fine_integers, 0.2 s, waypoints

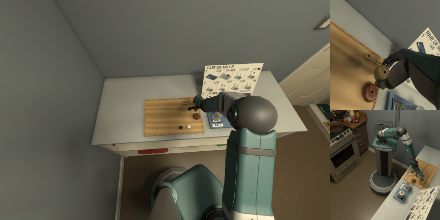R 373 520 108, 0 0 -100, 54 84 0, 48, tips 15 15 124, 24 77 125, 7 78 125. Base. Head 62 62. Camera -30 230 885, 22 42 -88, 88 -47 0
37334,52008,10771,-8821,-30141,-19,4800,1509,1474,12439,2437,7712,12538,681,7835,12491,0,0,0,10828,10809

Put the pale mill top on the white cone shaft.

40391,48825,14052,-9868,-29816,-16,3351,1561,2806,12258,2289,7084,12455,657,7163,12347,2,0,-1,10822,10807
